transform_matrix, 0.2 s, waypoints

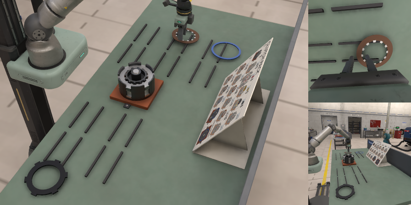R 532 372 49, -2 -3 -100, -1 100 -3, 35. Base. Camera 1010 -1057 1178, -28 63 -73, 92 39 -1
matrix: -1.000 -0.014 -0.017 0.532 -0.014 1.000 -0.026 0.372 0.018 -0.026 -1.000 0.049; gripper: 0.035
base: 0.000 0.000 0.000

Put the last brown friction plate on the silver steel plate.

matrix: -0.998 -0.042 -0.056 0.535 -0.038 0.997 -0.070 0.372 0.058 -0.068 -0.996 0.037
